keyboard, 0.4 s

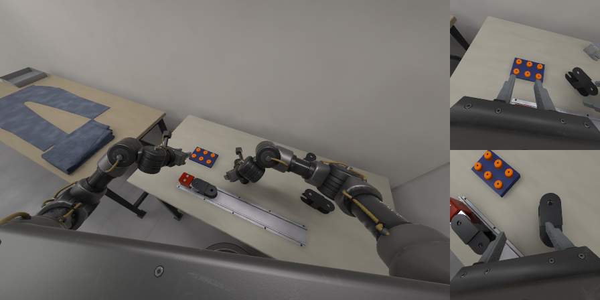R 45 643 361, -24 88 42, 87 -1 50, 82. L -189 557 421, 25 70 67, 92 5 -39, 39. Base. Camera 746, 0 79 62, 100 0 0

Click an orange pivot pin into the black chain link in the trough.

R> d39 f4 w12 i1 e8 L> d58 f68 w24 k11 q4 j2
